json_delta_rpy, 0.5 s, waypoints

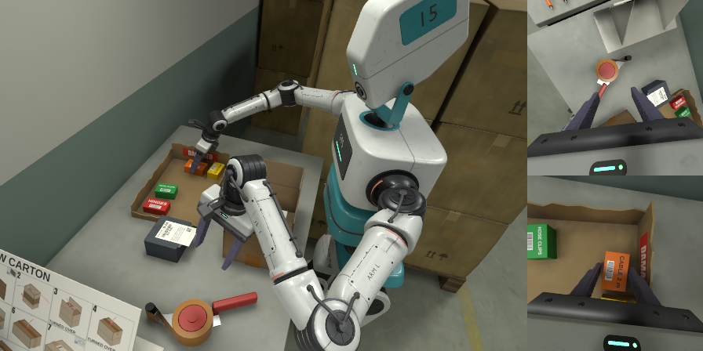R 624 -360 37, 35 -8 -93, -22 -97 0, 65. L 445 269 278, 24 0 -97, 85 -49 21, 75. Base. Camera 366 755 911, -2 -78 -62, -99 -5 10

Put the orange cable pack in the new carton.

{"right": {"position": {"x": 0.0, "y": -0.2, "z": -10.8}, "rotation": {"roll": -0.1, "pitch": -0.1, "yaw": 0.0}, "grip": 0.42}, "left": {"position": {"x": 0.0, "y": 0.0, "z": -0.1}}, "base": {"forward": 0.1, "left": 0.0, "turn_left": 0.0}}
